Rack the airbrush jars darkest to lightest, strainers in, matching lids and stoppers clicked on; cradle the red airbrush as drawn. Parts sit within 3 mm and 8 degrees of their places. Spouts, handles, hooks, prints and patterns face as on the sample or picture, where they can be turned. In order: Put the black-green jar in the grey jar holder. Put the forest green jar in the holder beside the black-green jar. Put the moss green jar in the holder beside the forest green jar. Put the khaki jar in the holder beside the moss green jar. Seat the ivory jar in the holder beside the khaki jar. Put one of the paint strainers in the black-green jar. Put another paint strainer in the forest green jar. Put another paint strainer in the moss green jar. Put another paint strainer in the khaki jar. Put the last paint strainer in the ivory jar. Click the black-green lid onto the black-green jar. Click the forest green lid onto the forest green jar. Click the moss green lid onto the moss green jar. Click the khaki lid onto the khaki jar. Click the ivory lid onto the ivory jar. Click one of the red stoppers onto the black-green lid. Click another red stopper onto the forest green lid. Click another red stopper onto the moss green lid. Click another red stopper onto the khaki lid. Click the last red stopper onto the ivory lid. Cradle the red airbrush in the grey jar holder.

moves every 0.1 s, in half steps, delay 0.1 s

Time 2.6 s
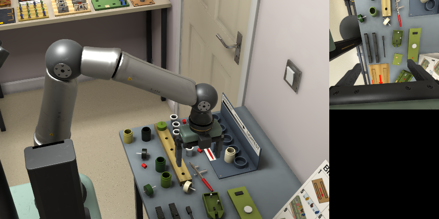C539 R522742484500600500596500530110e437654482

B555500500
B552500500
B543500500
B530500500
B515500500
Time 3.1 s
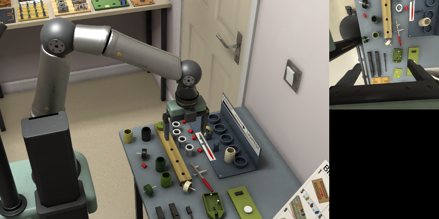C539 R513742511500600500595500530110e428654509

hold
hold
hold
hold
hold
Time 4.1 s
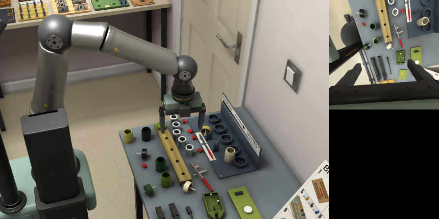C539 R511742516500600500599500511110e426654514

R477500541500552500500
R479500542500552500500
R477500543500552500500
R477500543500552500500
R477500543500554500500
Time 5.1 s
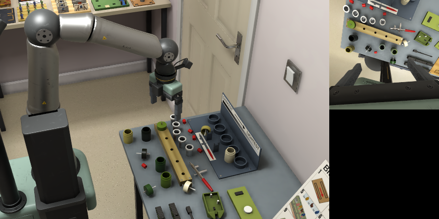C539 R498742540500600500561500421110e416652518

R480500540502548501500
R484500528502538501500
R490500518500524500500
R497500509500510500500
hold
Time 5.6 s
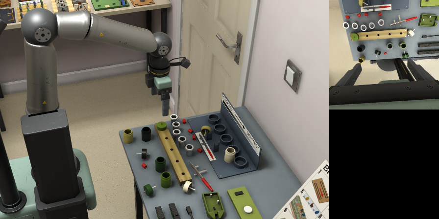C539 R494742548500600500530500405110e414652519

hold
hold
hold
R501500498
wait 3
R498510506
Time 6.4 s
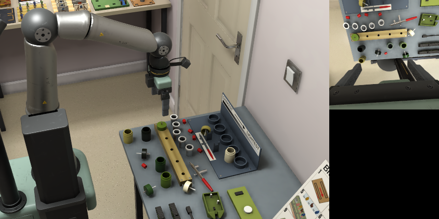C539 R494742548500600500530500405110e414652519

R495524515500500500460
R488546530500500500460
R481566542500502500460
R480578550500500500485
R480584552500500500500
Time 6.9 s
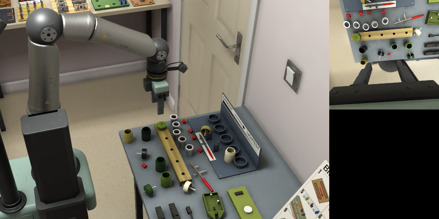C539 R492749552500600500530500405058e417653520

R477586554e557512513
R477586555
R479586554
R477586554
R478582552
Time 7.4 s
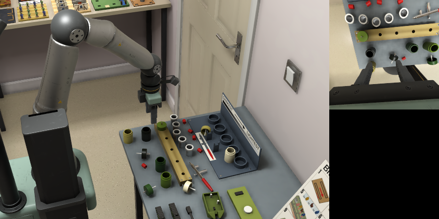C539 R485776569500600500530500404055e433657526

R479576548
R485558537
R492536523
R496516511
hold
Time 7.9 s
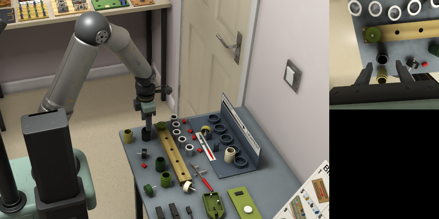C539 R481794580500600500529500404055e446663537

hold
hold
R500506500
R500514500
R500526500
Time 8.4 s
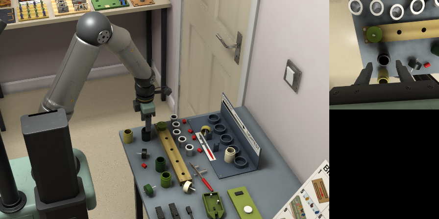C539 R480795580500600500530500404055e446664537

R500534500
R500536500
R500536500
R500528500
R499518502
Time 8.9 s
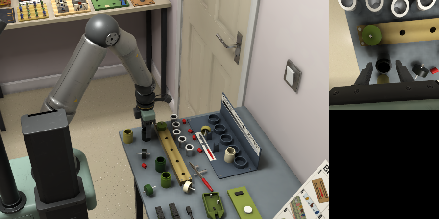C539 R480804580500600500530500404055e452668542

R500508500
hold
hold
R500498500500500500481
hold
R500500500
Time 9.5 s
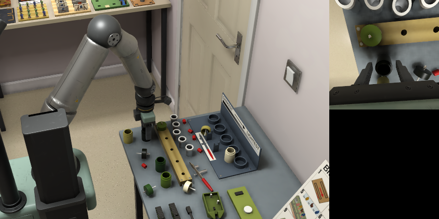C539 R480806580500600500530500404046e453669543

hold
hold
R500500500500500500497
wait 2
R500492500
R500478500e494490481
R500460500e485482471
R502446501e472476471
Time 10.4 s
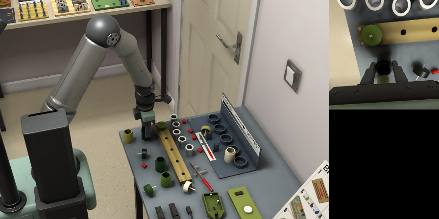C539 R480804580500600500530500404038e452668541

R511444506e472480476
R525450509e483488481
R542464514
R560476523
R579492529
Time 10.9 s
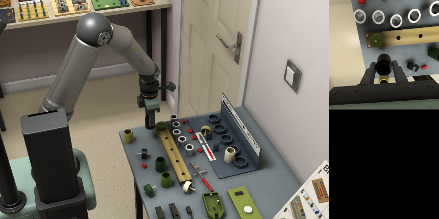C539 R486790582500600500529500404038e447664536

R592502534
R600508537
R603510538
R603512538e565560520
R603510538
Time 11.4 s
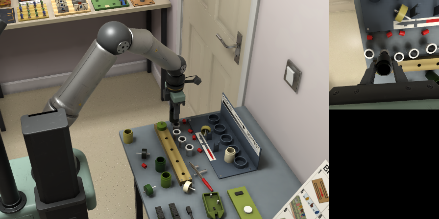C539 R511790592500600500530500404038e462675541

R605510539
R603510540
R603510538
R598512536
R569520526
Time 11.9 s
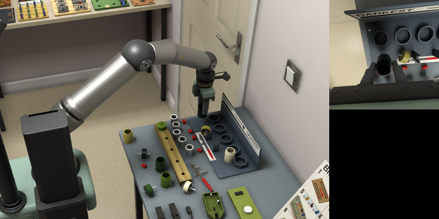C539 R540793603499600500530500404038e478696549

R537522515
R515514505
hold
hold
hold
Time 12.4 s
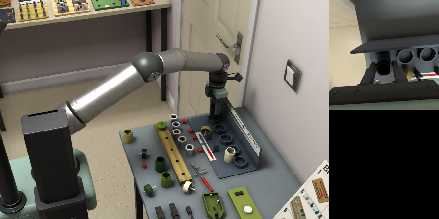C539 R550797606500600500530500404038e483708554

R499506502
R499512504
R499516502
R500518500
R500520500
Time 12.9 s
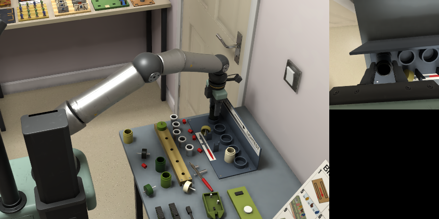C539 R550799607500600500530500404038e483709554

R499520502
R500516500
R500512500
R500508500
hold
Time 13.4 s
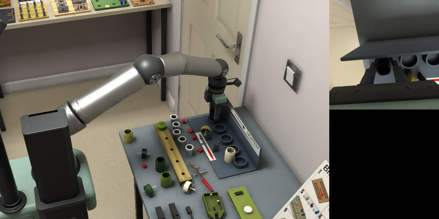C539 R550804607500600500530500404038e484711555

hold
R500500500500500500510
hold
hold
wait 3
R500496500
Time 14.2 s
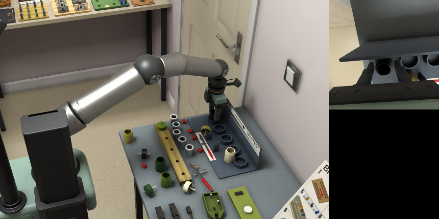C539 R550804607500600500530500404048e484711555

R500486500e503496492
R499472497
R495458490
R482456479
R470462464
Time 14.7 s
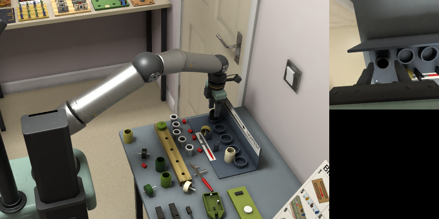C539 R549797605500600500530500404048e483708553

R457476447499500502506
R445488432
R436498421
R430504414500500500500
R428508414e462438445
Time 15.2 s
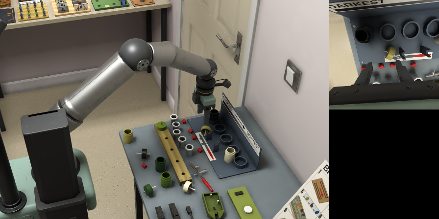C539 R535793588500600500530500405054e476688542

R426508413
R427506411
R427506411
R429506412
R428506414
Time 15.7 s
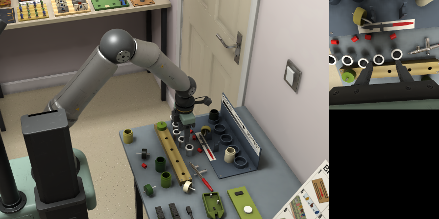C539 R514795563500600500530500404054e463673528

R428508414
R429508416e459472460
R442506429
R458502450
R476502473
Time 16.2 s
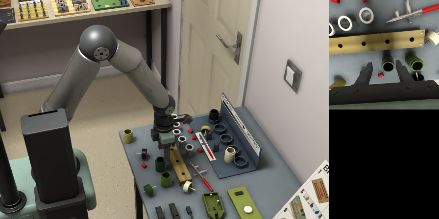C539 R497797541500600500530500404054e452664518

hold
hold
hold
R500500500
R500502500
R500506500
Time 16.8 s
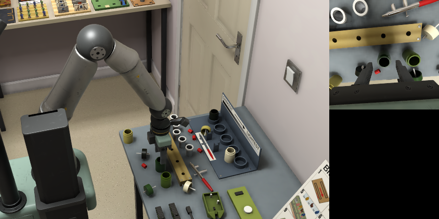C539 R495797539500600500530500404054e450663517

R500514500
R500524500
R500528500
R500530500
R500524500
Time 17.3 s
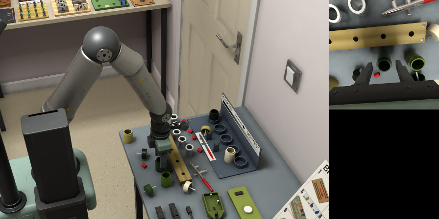C539 R495803539500600500530500404054e454665518

R500516500
R500508500
R500504500
hold
hold
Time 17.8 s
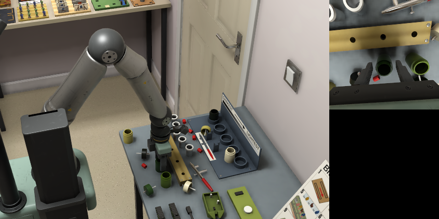C539 R495806539500600500530500404054e457667519

R500500500500500500481
hold
hold
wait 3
R500490500
R500478500
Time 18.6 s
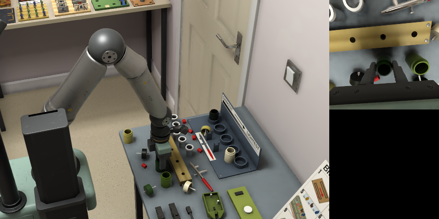C539 R495806539500600500530500404038e457667519

R505464504
R511452510
R524452521
R539460533
R555472549e521512507
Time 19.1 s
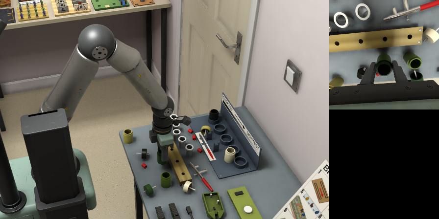C539 R497796541500600500530500404038e450663518

R568482560
R579490565
R583494571
R585494574
R585494574
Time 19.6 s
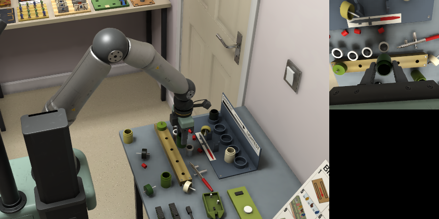C539 R514791556499600500530500404038e461670523

R585496572e554552534
R585496572e554558534
R583494571e550564539
R581496572
R573504563
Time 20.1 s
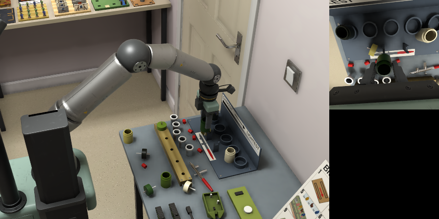C539 R540789578499600500530500404038e476686534

R561514551
R541528533
R525538519
R513534511
R505524504
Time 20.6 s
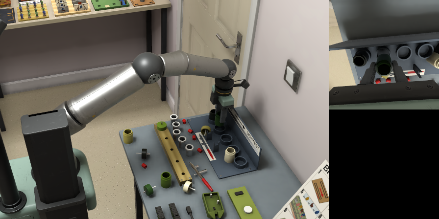C539 R554795591499600500529500404038e485703544

R500512500
hold
hold
hold
R501504498
R501510498
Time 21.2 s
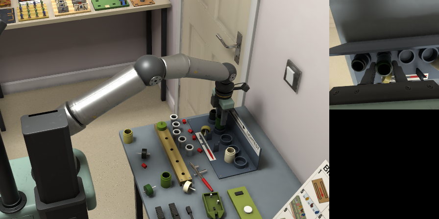C539 R555798591500600500530500404038e485705545

R500516500
R500518500
R500518500
R500516500
R500512500
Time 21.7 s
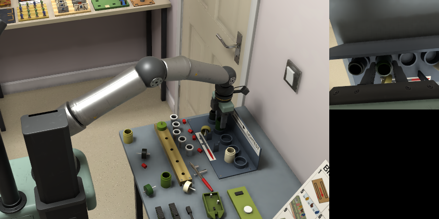C539 R555802591500600500530500404038e486707545

R500510500
hold
hold
hold
R500500500500500500511
hold
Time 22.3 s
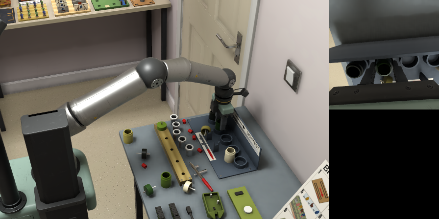C539 R555804591500600500530500404038e487708545

hold
hold
R500494500
R500486500
R497472497
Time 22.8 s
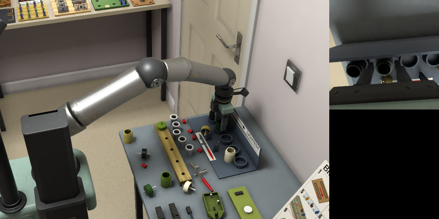C539 R555803591500600500530500404049e487708545

R493458491
R483454477
R471462462e481446462
R456476444499500502506e477440452
R445490428
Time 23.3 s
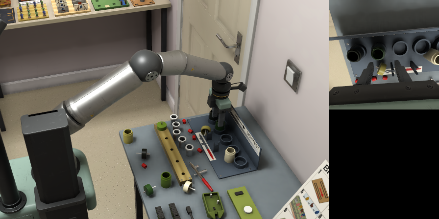C539 R550793585500600500530500404049e483698540

R435500418
R430504410
R428506407500500500500
R428506409
R430508410
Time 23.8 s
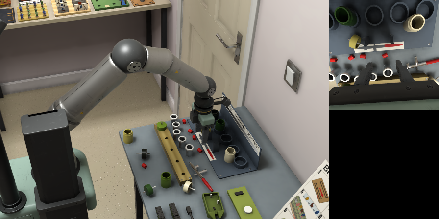C539 R531794561500600500530500404055e472680526

R430508410
R430506410e457464453
R428506409
R430506410
R431506413
